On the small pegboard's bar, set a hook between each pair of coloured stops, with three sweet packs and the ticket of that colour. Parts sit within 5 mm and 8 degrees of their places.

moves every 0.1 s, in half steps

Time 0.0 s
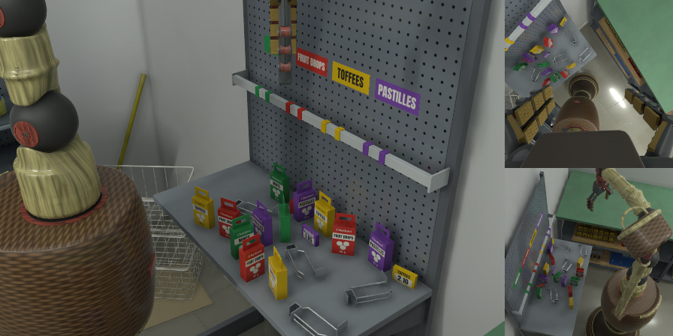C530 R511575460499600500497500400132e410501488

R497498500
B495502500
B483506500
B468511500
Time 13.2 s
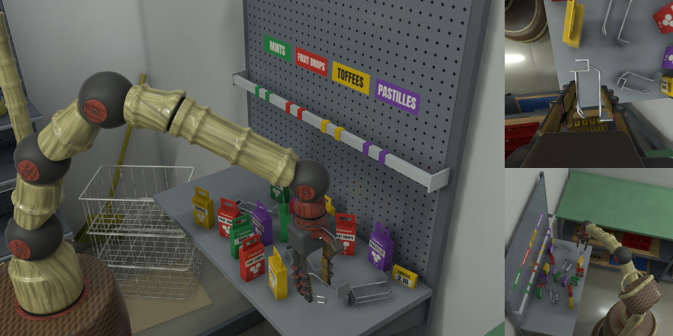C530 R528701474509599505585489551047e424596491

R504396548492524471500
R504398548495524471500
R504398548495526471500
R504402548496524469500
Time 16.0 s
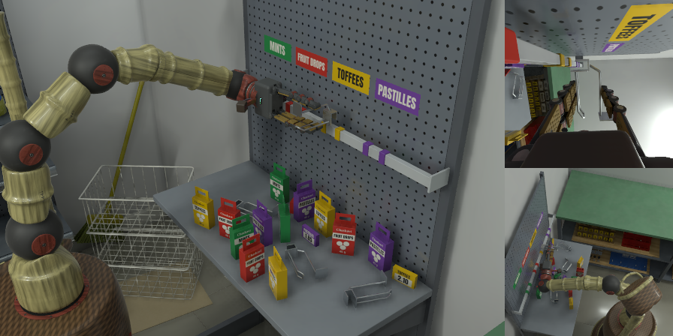C530 R531638548567501426502400500047e407600537

R497498498
hold
hold
hold
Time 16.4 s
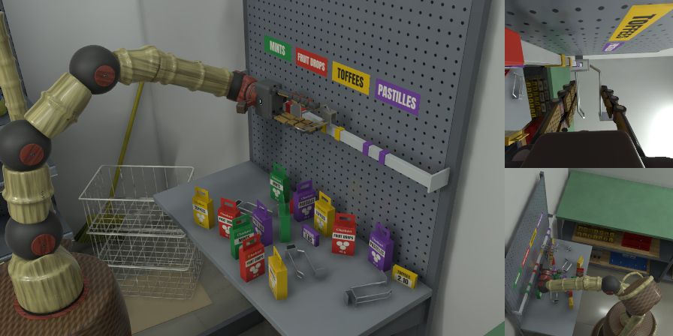C530 R531638548567501426501400500047e408600538

R498496499498502499500
R500502497
R506512499
R510516500
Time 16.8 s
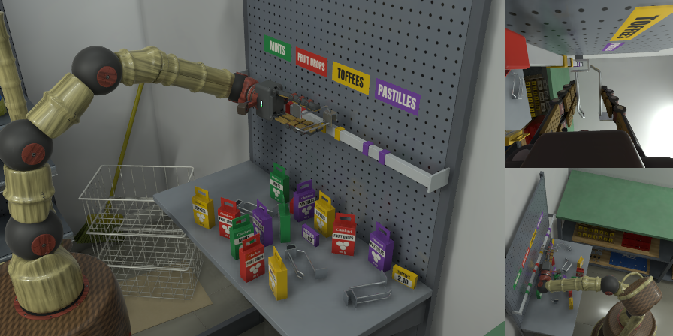C530 R532640548566500425501400500047e409601539

R510512503
R508506503
R502504501
R500508500
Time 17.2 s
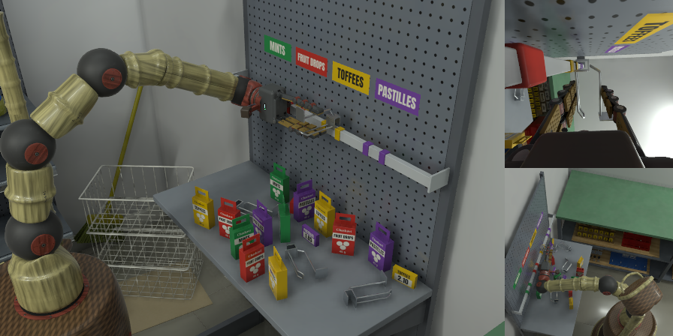C530 R533642548566500425501400500047e411603540

R500516500
R498518499
R498520499
R498516499
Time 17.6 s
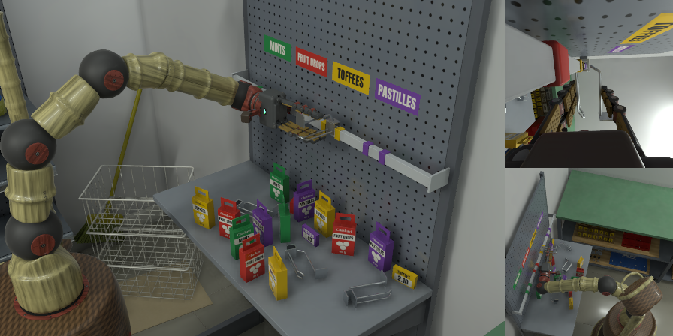C530 R533646548566500425501400501047e412604541

R498512499
hold
R498500499
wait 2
R498498499500500500513
hold
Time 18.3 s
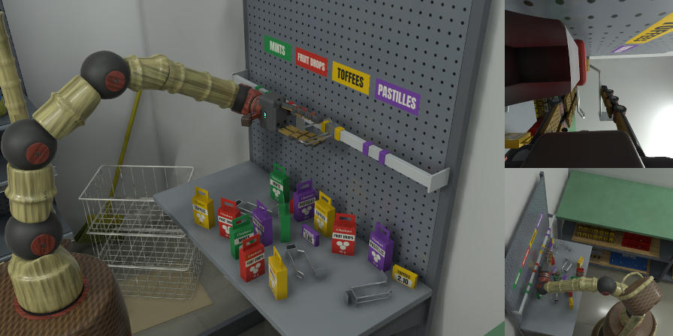C530 R533648548566500425501400501047e412604541

hold
hold
hold
hold
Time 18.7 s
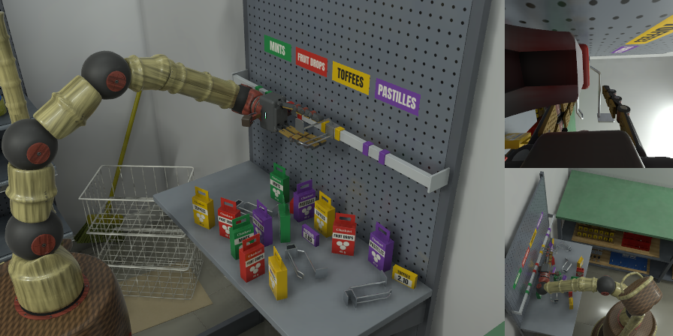C530 R534648549566500425501400501059e412604541

hold
hold
R491496506
R481496515
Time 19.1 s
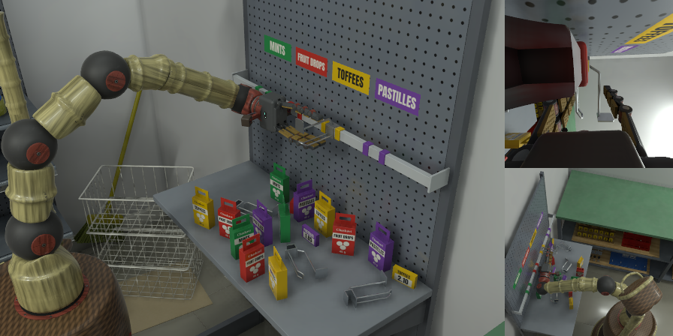C530 R533648549566500425501400501060e412604541

R472496527
R468498529502500501500
R461504525508500503500
R447514520514500505500
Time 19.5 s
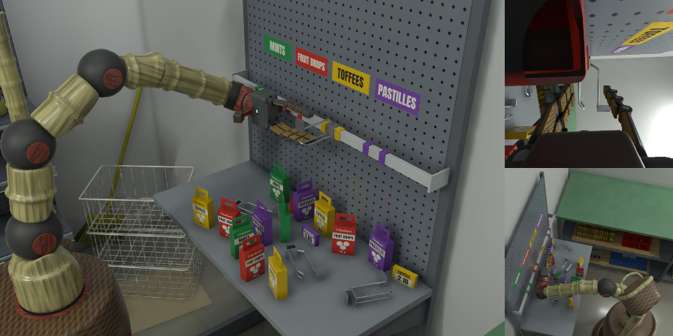C530 R527649555566502425502400499060e409603543

R436522514521502509500
R435528506526502512500
R444536490529504515500
R458546466534504515500
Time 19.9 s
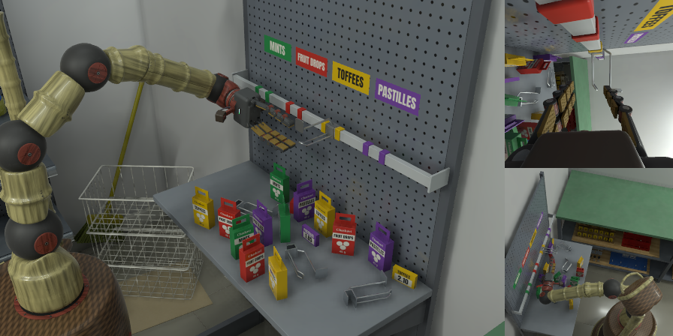C530 R515655556565519426509402482060e401599540

R477552445536506515500
R489556429538506516500
R499560419538506519500
R506560412538506519500
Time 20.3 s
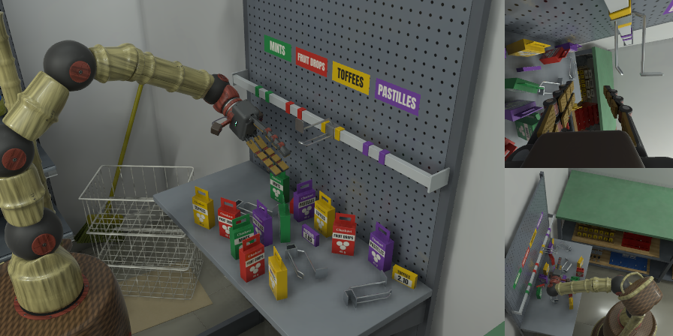C530 R512667543558545432519411458060e397594529

R512558408538506516500
R517560405536506515500
R521558406535508517500
R527558408537510518500
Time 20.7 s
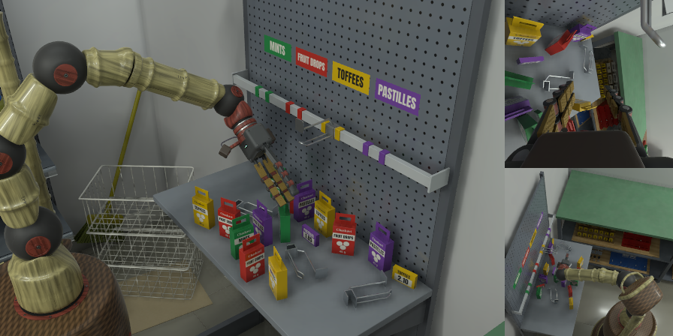C530 R516680524548567444526428436060e396592519

R534558413535510519500
R540556417535510519500
R547554425534510518500
R553554430534510518500
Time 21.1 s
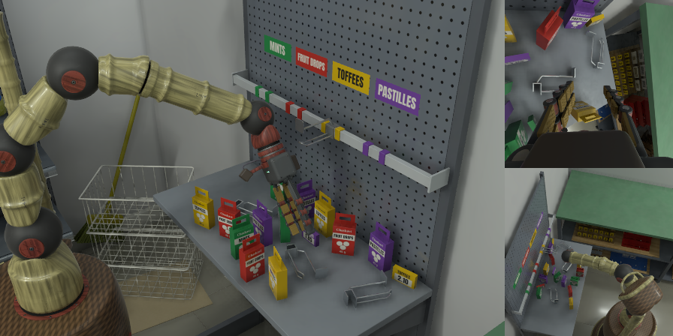C530 R525693507533586461529451418060e407593513

R561552436533510520500
R566548442533512520500
R573548450530512520500
R577546458530512520500
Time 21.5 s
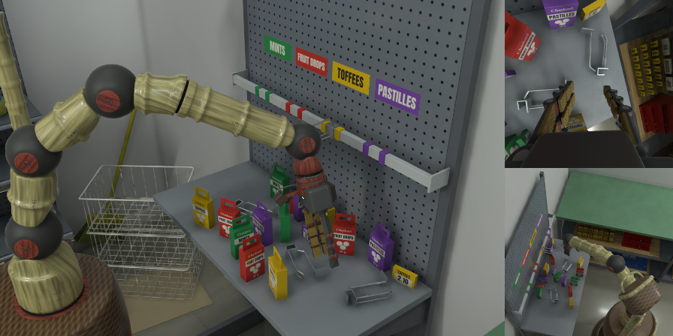C530 R539704496517596480527476407060e428602506

R577542465527512521500
R573536473524510518500
R561528479519508515500
R544520485514506508500
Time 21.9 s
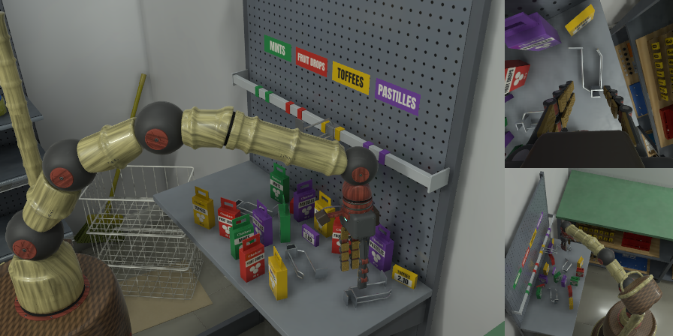C530 R554712490501600497522496403060e450620498

R526510489508504503500
R511500496
hold
R497496500500500500500
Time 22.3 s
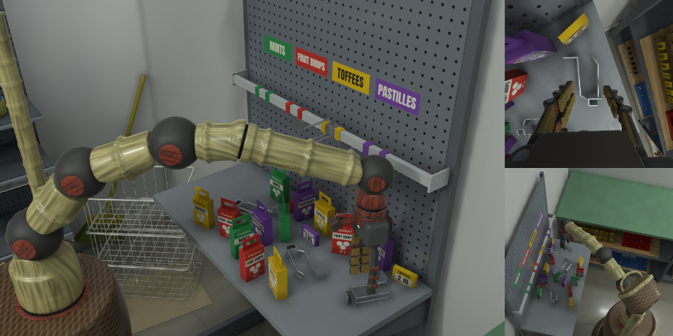C530 R558714489500600500520500402060e455625497

R497498500
hold
R498502499
R498514499
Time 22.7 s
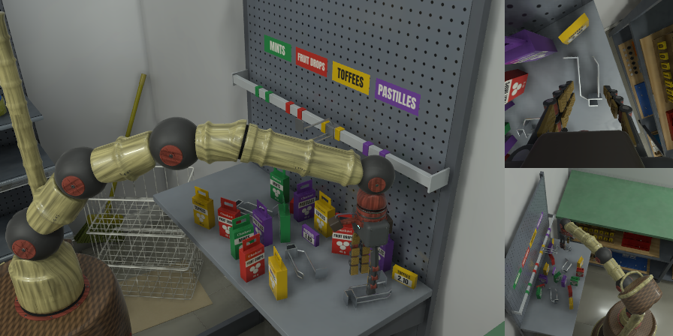C530 R558714489499600500520500402060e455626497

R497528500
R497538500
R496538499501500498480
R497534498
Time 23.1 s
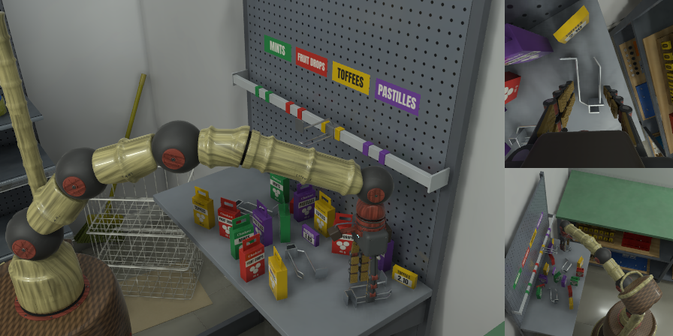C530 R558722489499600500520501402060e456628496

R497522498
R498508499
hold
hold
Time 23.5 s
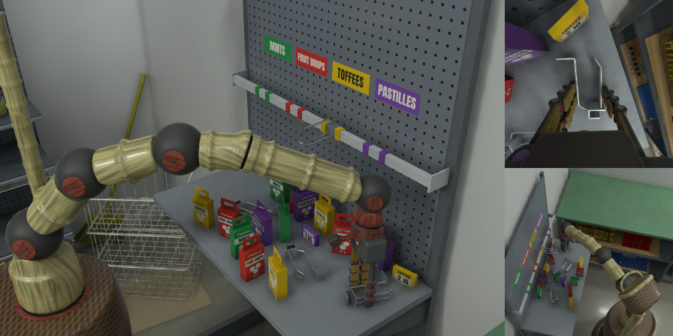C530 R558725489500600501520501402047e456629496

hold
R497486500
R497478500
R498476499500496500490
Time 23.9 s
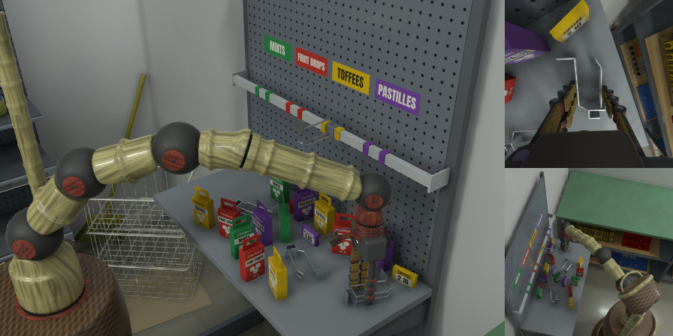C530 R558724489500600501520501402047e456628496

R498484499500490500500e508518499
R500488497498482499500
R498490496498474499500
R498488496500466497500
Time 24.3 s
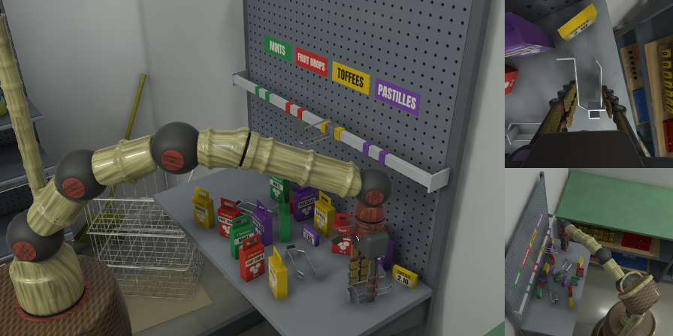C530 R558722489500600500532500405047e455628496

R497492498500462497500
R497494498498462499500
R500492497498460499500
R500492497498460499500
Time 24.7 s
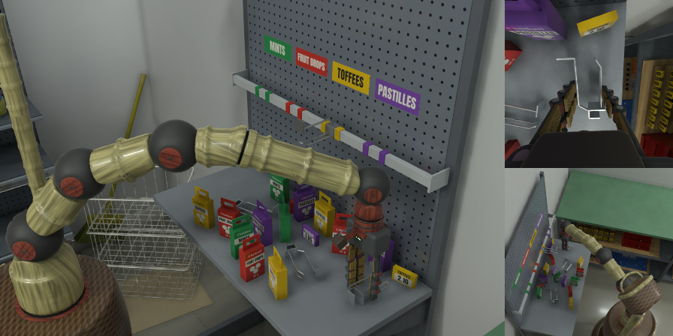C530 R558721489501600500557499418046e455627496

R498492496498460499500
R497494498497462498500
R497494498497462498500
R497492498498460499500
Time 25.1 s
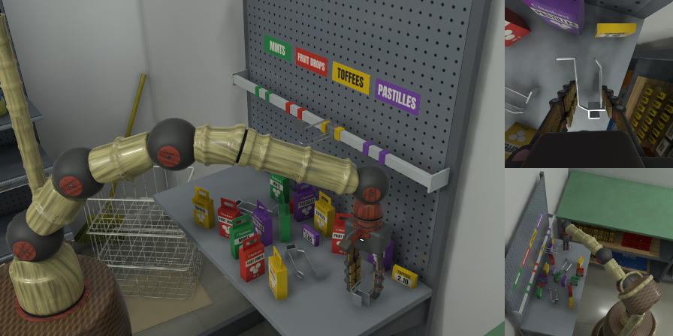C530 R558720488503600499577497437046e454626497

R498492496498460499500
R498494496498460499500
R498494496498460499500
R498494496498460499500
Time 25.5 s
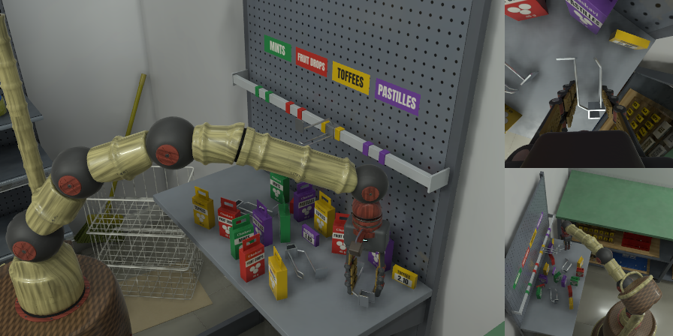C530 R558719488504600499592496462046e453625496

R497494498497462498500
R497494498497462498500
R496494499497460500500
R496494499497460500500
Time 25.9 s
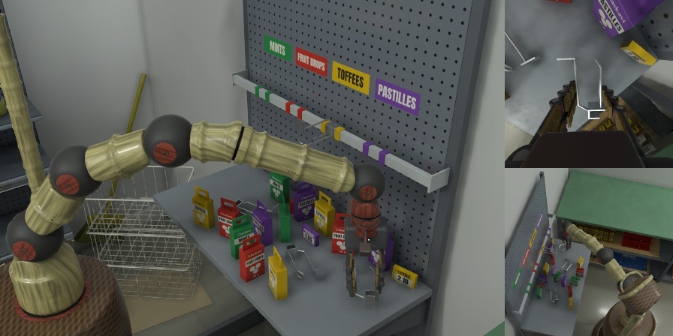C530 R558719487505600498599495489046e452624496

R496496499497460500500
R493496500499462502500
R492496501499462504500
R490500503499462504500
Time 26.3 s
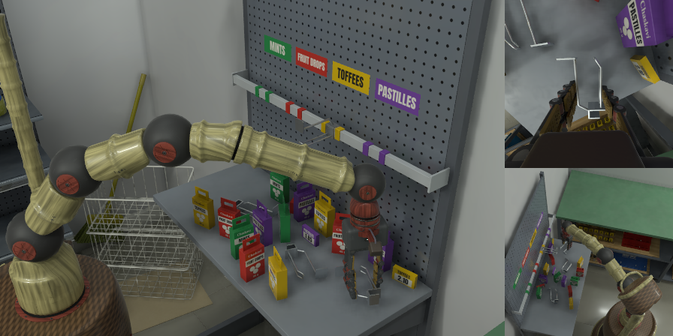C530 R557719487504600498598496517046e452624496

R489502504499460504500
R488504503502460504500
R489504502502464504500
R490508500502470504500
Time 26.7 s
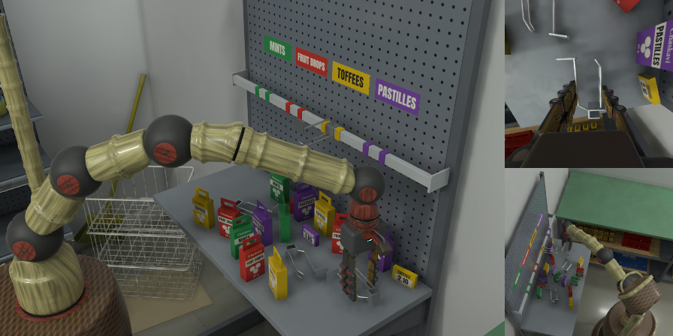C530 R555720488501600500590499544046e453625496

R492508501502476504500
R494510501502482501500
R497512500502490501500
R497514500500496500500
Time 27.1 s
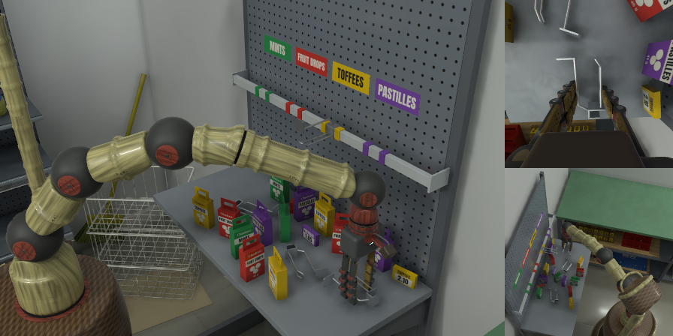C530 R555723488499600501583500556046e453626496

R497514500
hold
hold
hold
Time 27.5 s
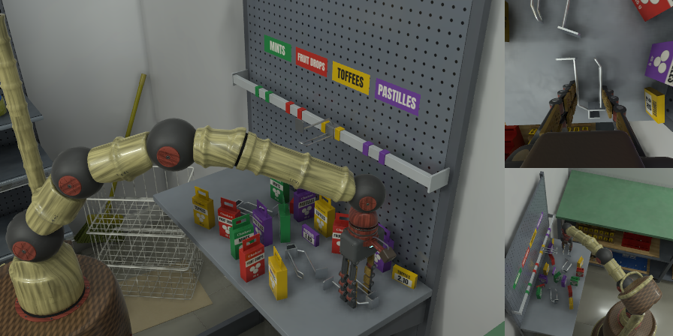C530 R555725489499600500583500556046e454626496

hold
R498498499500500500513
hold
hold
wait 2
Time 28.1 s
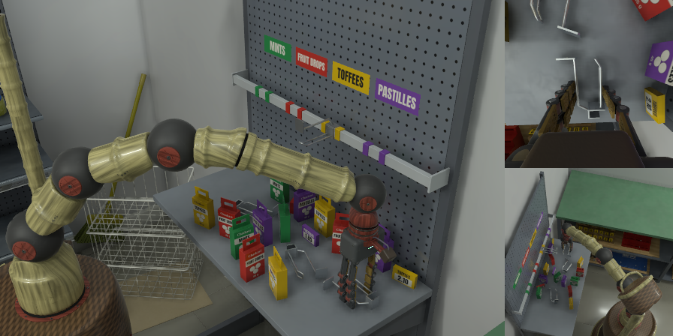C530 R555725489499600500583500556057e454627496

hold
R497494498
R497480498
R498466499
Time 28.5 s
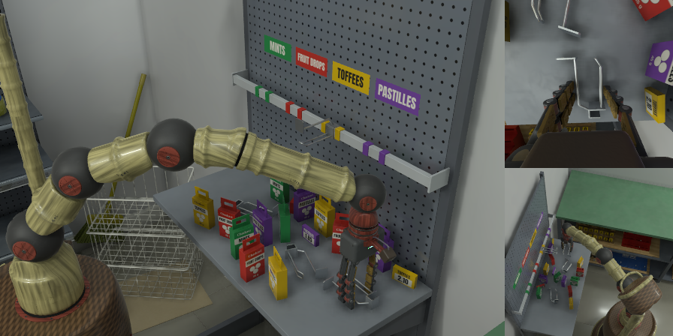C530 R555725488499600500583501556060e454626496

R497458500
R497460500502502501460
R493454500503508500460
R488446499507514498460
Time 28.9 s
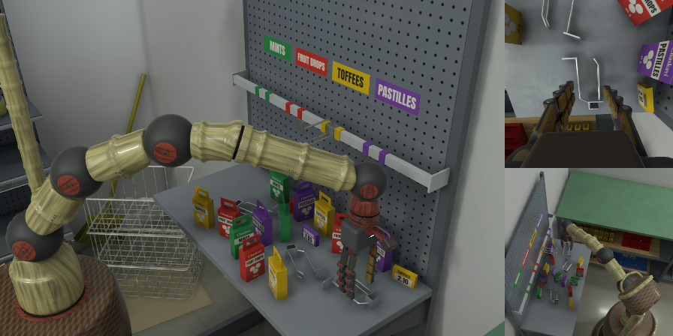C530 R554716489499600501584500554060e452623496

R482444501508522496500
R480450503510528497500
R479466504512532497462
R479478504514536495500
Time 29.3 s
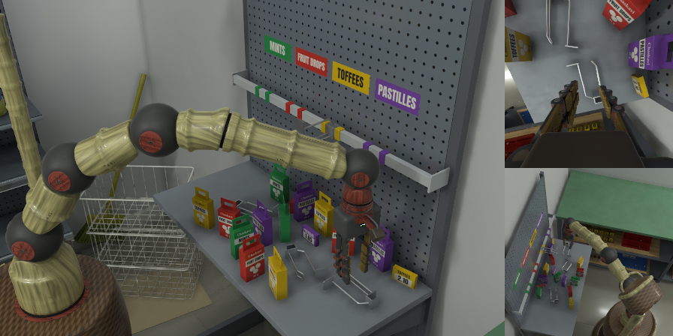C530 R551707489503600508593494537038e446616495

R478488503515538496500
R479492504514538498500
R479498504514536498500
R480500507514536498500
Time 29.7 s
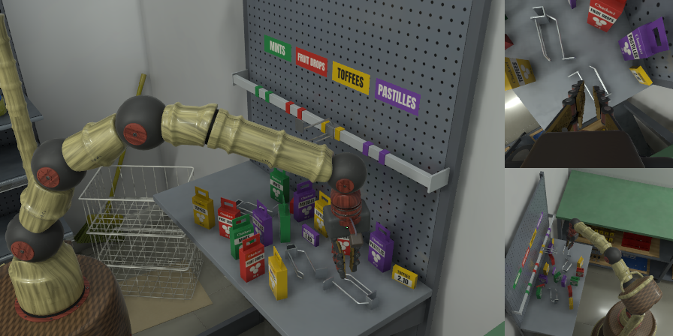C530 R547706490508598516599490510017e440611493

R479502504515538496500
R479504504515538496500
R480504503514538498500
R479506504514538498500
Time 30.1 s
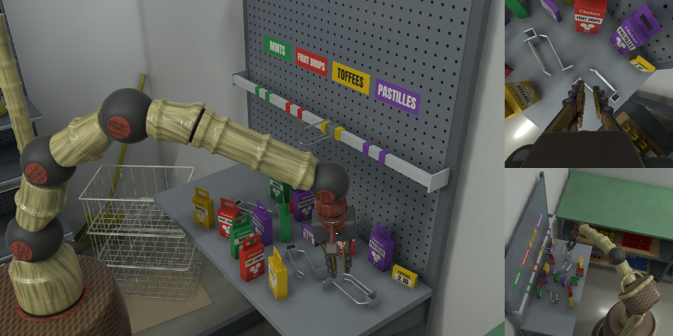C530 R543707491515596523598489482017e434607492

R480506503514538498500
R478506503514538498500
R479504501512538497500
R478508503512538497500
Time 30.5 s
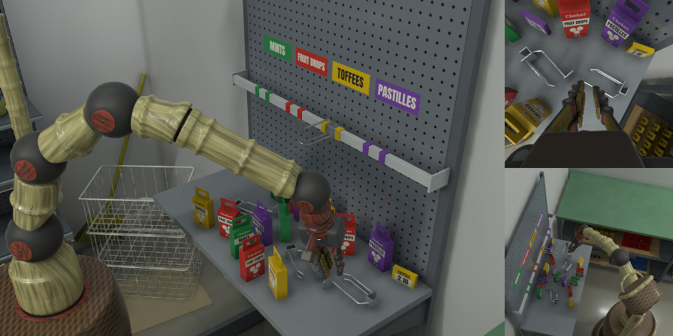C530 R539709492524593527589490455017e427603492

R480508503514536498500
R479508504514536498500
R479508501515538496500
R479508501515536496500
